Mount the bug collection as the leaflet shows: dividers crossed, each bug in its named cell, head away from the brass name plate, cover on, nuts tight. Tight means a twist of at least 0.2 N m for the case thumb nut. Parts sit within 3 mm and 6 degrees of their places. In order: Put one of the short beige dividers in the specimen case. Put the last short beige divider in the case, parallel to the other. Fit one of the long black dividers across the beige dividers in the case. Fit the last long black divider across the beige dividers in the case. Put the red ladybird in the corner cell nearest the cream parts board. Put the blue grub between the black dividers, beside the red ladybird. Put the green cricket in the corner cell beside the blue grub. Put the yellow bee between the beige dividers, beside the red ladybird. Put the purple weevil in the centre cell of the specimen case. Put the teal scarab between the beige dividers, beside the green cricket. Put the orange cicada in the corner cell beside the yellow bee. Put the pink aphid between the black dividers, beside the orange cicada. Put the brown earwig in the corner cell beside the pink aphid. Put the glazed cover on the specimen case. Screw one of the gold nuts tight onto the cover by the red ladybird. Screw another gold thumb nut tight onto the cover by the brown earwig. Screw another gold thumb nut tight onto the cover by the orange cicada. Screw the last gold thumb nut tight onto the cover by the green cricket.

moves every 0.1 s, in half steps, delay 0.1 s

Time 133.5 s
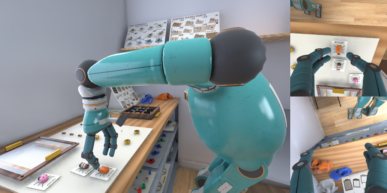C510 R580514546500600501448501414126t500425646i512574647m488574647e648483560 L469561342503600504467505406037t500528645i512473646m488473646e536497312

L500536500t500496500i500504500m500504500e490482505
L500520500t500496500i500504500e496484502
Lt500496500m500504500e500496500
Lt500496500i500504500m500504500
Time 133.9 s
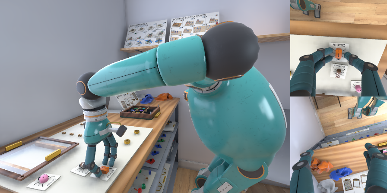C510 R580514546500600501448501414126t500425646i512574647m488574647e648483560 L468567343503600503467504406028t500522645i512478646m488477646e534494313

Lt500496500i500504500
Lt500496500m500504500
Lt500496500i500504500
Lt500496501i500504501m500504501
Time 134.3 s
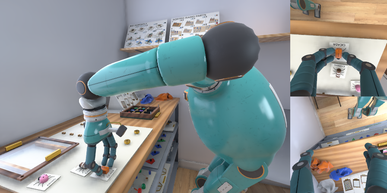C510 R580514546500600501448501414126t500425646i512574647m488574647e648483560 L468567343503600503467504406019t500518645i512482646m488481646e534494313

Lt500496501m500504501
Lt500495500i500504500m500504500
Lt500500499i500500499m500506500
L500498500t500496498i500503499m500503499
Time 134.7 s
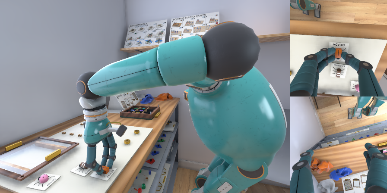C510 R580514546500600501448501414126t500425646i512574647m488574647e648483560 L468567343503600503467504406013t500515646i512484647m488484647e534494312

L500492500t500492497i500505498m500504498
L500482500t500489496i500508498m500505497
L500474500m500506497
L500472500m500507497
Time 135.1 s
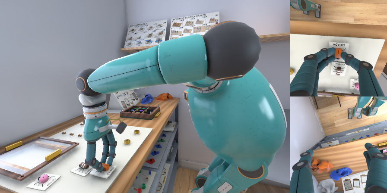C510 R580514546500600501448501414126t500425646i512574647m488574647e648483560 L468564343503600503467504406012t500514646i512485647m488485647e534494312

L500476500
L500486500m500507498
hold
hold
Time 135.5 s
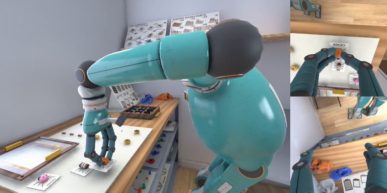C510 R580514546500600501448501414126t500425646i512574647m488574647e648483560 L468560343503600503467504406012t500514646i512485647m488485646e535493312

hold
L500482504
L503464512
L507454529e498502500
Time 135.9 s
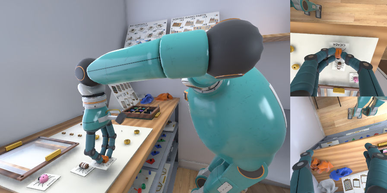C510 R580514546500600501448501414126t500425646i512574647m488574647e648483560 L468558343503600503467504406012t500514646i512485647m488485647e535493312

L513452549502500500500e492504501
L518464575e484498504
L523480594502500500500e473492507
L526494604502500500500e461492512
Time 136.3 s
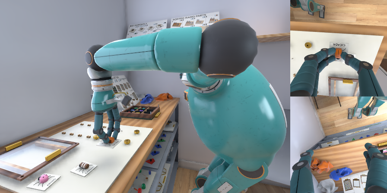C510 R580514546500600501448501414126t500425646i512574647m488574647e648483560 L472549356503600504467504406012t500514646i512485647m488485647e533493313

L527496606504500502500e455486517
L527500606e448486519
L527500606504498500500e438484526
L527500606e431480535
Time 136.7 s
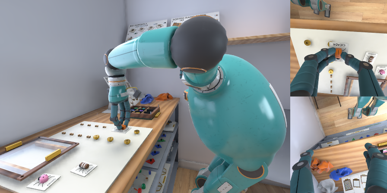C510 R580514546500600501448501414126t500425646i512574647m488574647e648483560 L477549379501600505467506406012t500514646i512485647m488485647e524490316

L527500606504500500500
L527500606
L527500606
L527500606504500502500
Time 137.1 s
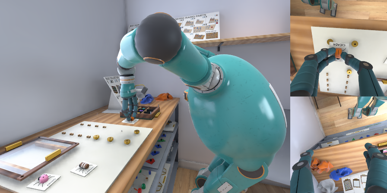C510 R580514546500600501448501414126t500425646i512574647m488574647e648483560 L482549400501600507468507406012t500514646i512485647m488485647e507485326

L527500606
L527500606e429468592
L524500602504498500500
L520498580
